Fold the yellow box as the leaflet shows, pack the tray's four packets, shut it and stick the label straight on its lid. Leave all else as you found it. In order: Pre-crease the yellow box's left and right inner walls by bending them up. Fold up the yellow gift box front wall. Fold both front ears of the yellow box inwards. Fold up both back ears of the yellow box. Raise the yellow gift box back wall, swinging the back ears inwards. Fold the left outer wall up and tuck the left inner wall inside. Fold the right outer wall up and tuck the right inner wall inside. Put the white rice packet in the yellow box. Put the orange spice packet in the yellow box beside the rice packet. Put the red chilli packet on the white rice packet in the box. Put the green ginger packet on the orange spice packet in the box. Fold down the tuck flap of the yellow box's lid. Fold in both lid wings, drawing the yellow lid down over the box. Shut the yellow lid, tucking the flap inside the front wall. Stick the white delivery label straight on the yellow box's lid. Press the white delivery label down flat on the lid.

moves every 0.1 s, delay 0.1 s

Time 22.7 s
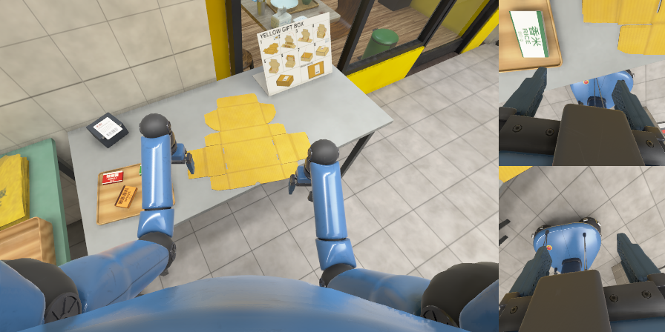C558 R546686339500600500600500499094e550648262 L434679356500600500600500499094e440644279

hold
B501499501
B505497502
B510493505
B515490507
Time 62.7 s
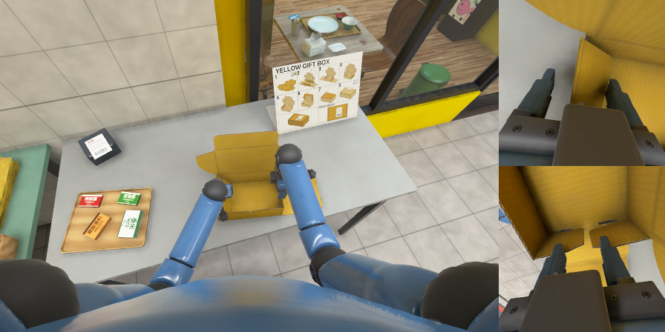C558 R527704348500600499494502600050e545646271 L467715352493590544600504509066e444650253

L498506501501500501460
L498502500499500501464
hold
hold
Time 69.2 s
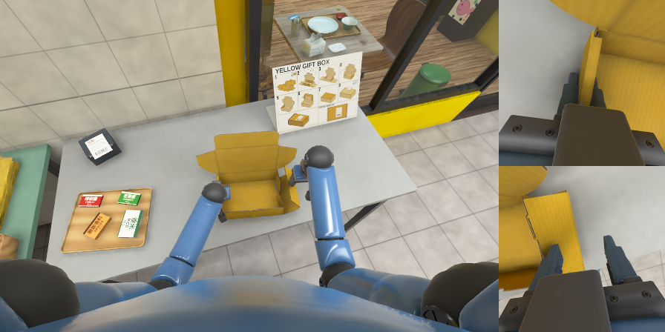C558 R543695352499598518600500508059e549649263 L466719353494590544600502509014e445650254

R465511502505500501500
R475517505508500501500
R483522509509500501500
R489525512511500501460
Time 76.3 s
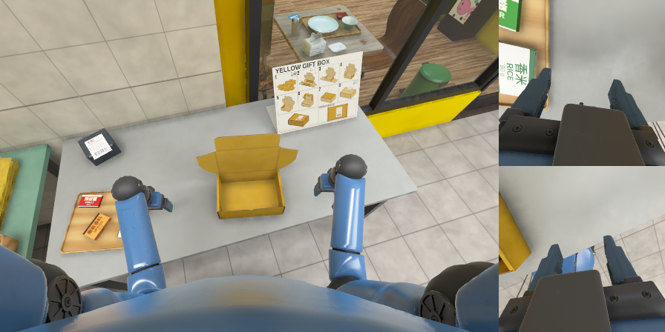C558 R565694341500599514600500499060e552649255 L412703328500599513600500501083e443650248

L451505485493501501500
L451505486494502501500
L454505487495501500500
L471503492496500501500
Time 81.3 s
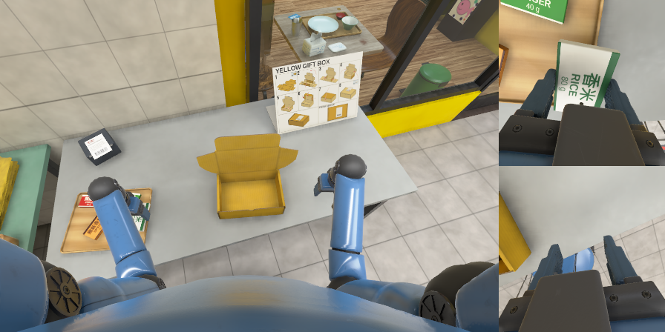C558 R565694341500599514600500499060e552649255 L397708325500600500600500498069e438649256

L550492513500499499500
L551493513500498499500
L551493513
L551492514500499499500
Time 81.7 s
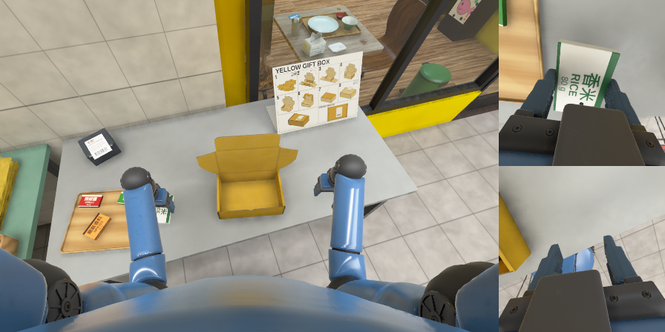C558 R565694341500599514600500499060e552649255 L423704331500600500600500501069e442650253

L552492514500499499500
L552492514500498499500
L551492514
L551492515500499500500
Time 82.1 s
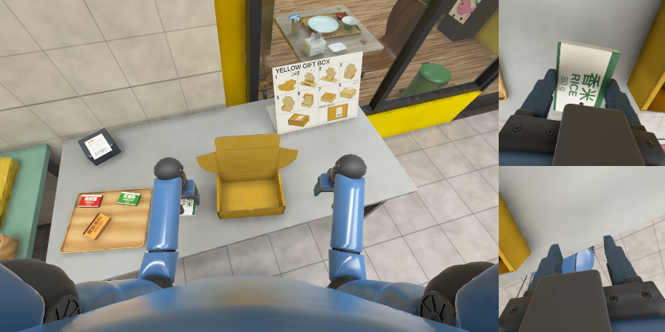C558 R565694341500599514600500499060e552649255 L446701337500600500600500503069e443649258

L552492515500498500500
L552492514
L551492514500499499500
L551491514500499499500
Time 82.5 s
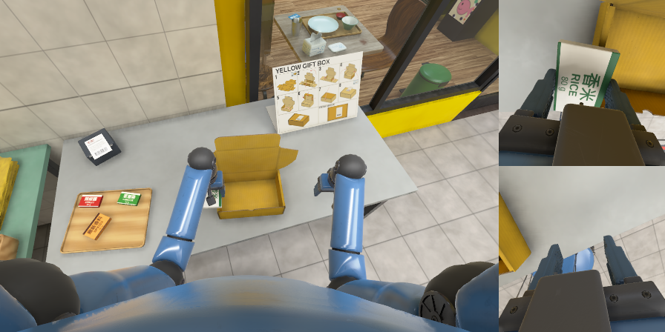C558 R565694341500599514600500499060e552649255 L466698342499600500600501505069e447648265

L548492513501498499500
L529495508
L509498503
hold
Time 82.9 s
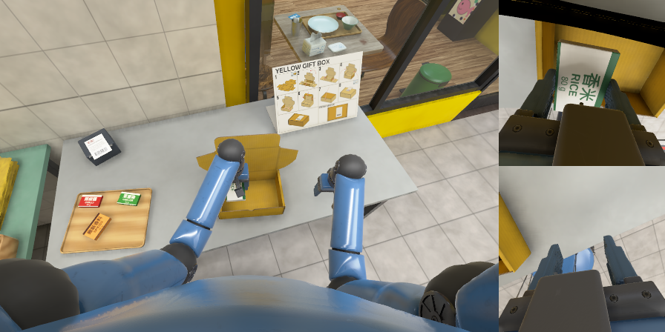C558 R565694341500599514600500499060e552649255 L485695347500600500600500507069e453645273

hold
hold
hold
L500516500
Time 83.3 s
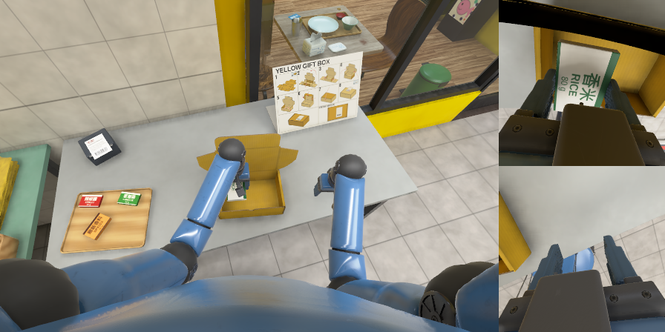C558 R566694341500599514600500499060e552649255 L485695347500600500600500507069e454645274

L500533500
L499538500
L499535500
L500533500
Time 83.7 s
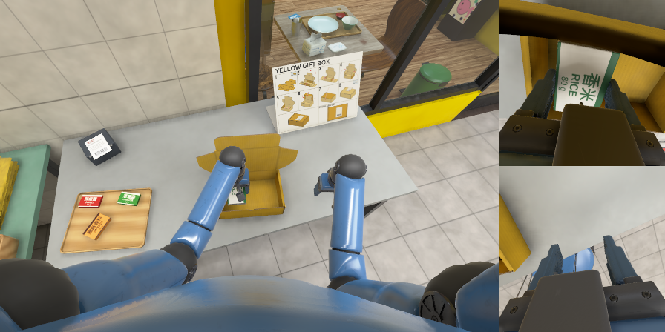C558 R565694341500599514600500499060e552649255 L485707347500600500600500507069e453645273

L500529500
L500522499
L500514499500500500514
L500506499
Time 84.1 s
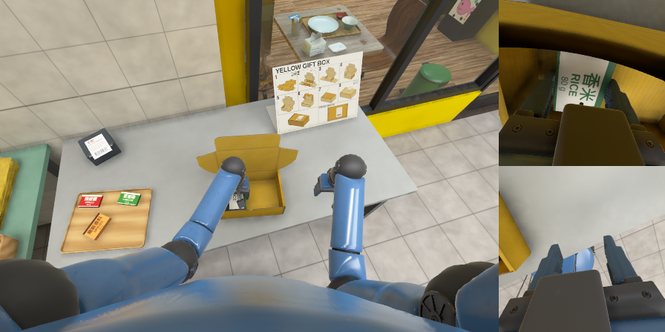C558 R565694341500599514600500499060e552649255 L485720347500600500600500507069e454645275

L500501500
hold
hold
hold
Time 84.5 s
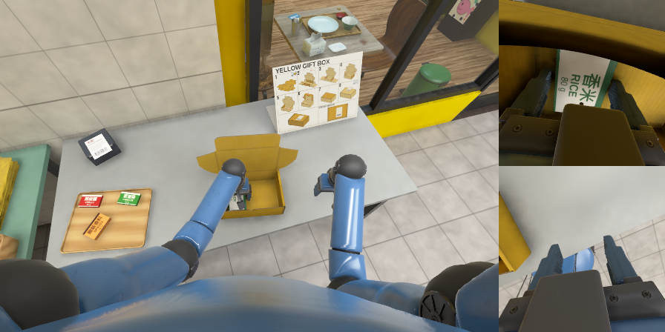C558 R565694341500599514600500499060e552649255 L485722347500600500600500507083e454645275

L500479500
L500458500
L500451499
L497453498500500500497
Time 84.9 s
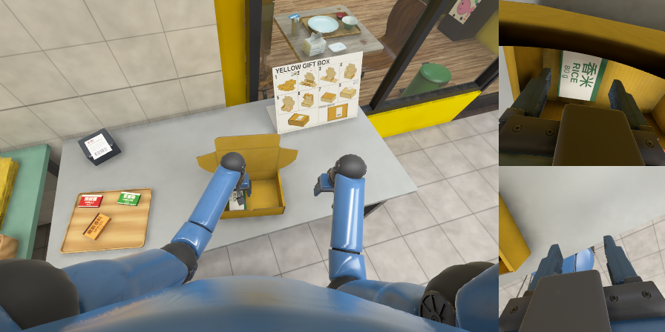C558 R565694341500599514600500499060e552649255 L485710347500600501600500507083e454645274

L486461497499502500500
L472473494499503500500
L459488491500504500497
L451499490500505500500
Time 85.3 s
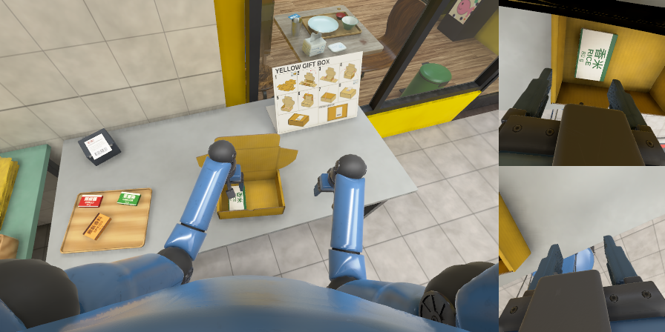C558 R565694341500599514600500499060e552649255 L476695345501600500600499504077e451646271

L449503489500506501497
L449503488500505501500
L450504489500505501500
L450504489500506501500
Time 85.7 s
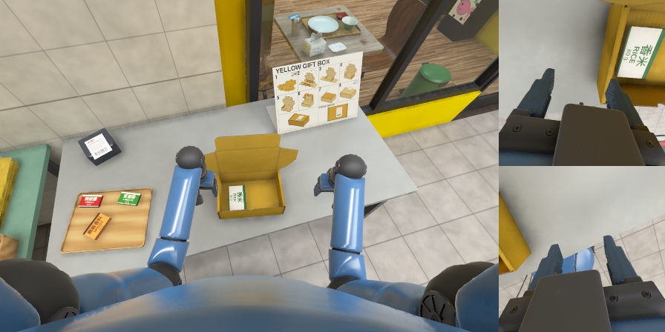C558 R565694341500599514600500499060e552649255 L451696340501600500600499495074e444649261

L450504490500505500500
L449504489500505500500
L449503489500506501500
L449504489500505501500
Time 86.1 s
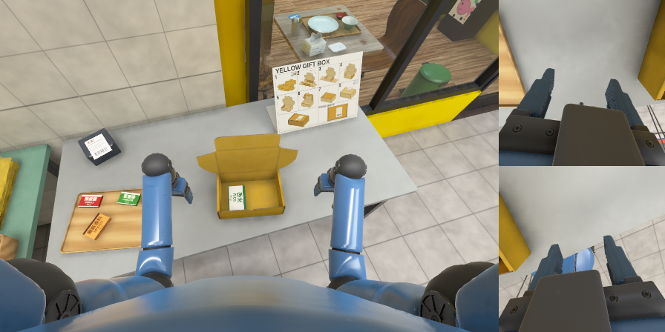C558 R565694341500599514600500499060e552649255 L431698336501600501599499487074e442649257

L449504489499505501500
L449504489499505501500
L450503490500505501500
L449504490500506501500
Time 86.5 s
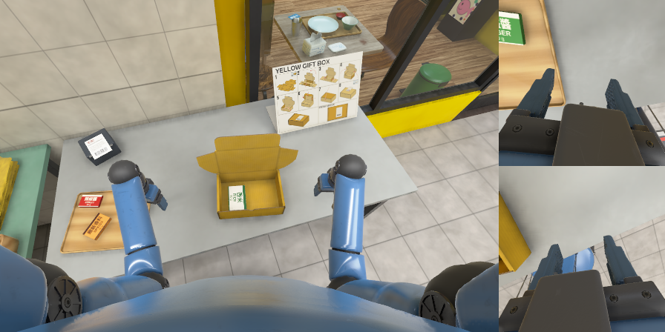C558 R565694341500599514600500499060e552649255 L408700331501600500598499480074e439649257

L449504490500506501500
L449503490500505501500
L449503490500505501500
L449504490500505501500
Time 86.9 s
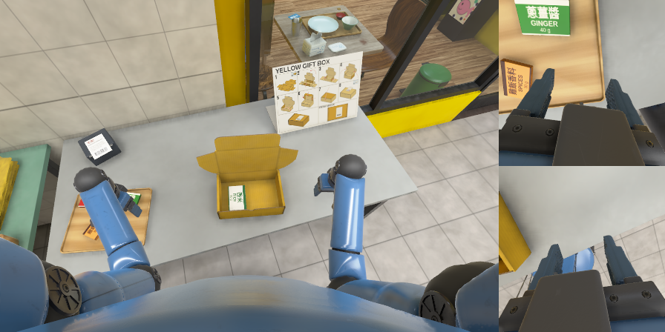C558 R565694341500599514600500499060e552649255 L386701327501600500596499471074e433648261

L449504490500505501500
L449503489500505500500
L449503489500505500500
L453503490500505501500
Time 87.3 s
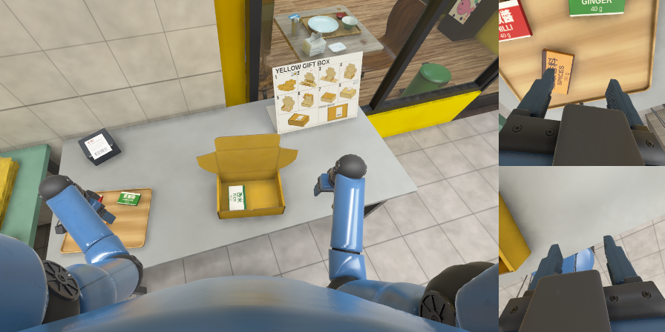C558 R565694341500599514600500499060e552649255 L363703322501600500593499464074e423646267

L471501494
L491499499500501501500
hold
hold
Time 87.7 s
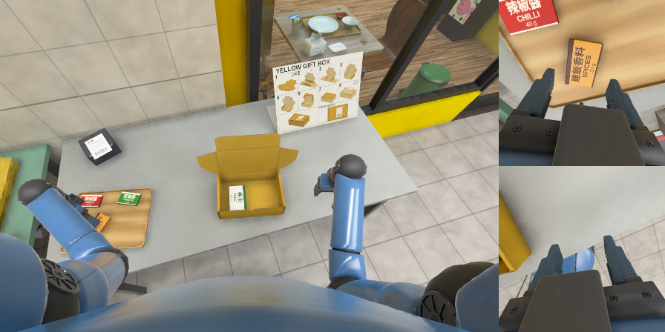C558 R566694341500599514600500499060e552649255 L353704320501600500592500460074e415643270

hold
hold
L499518499500498500500
L499534498500497500500
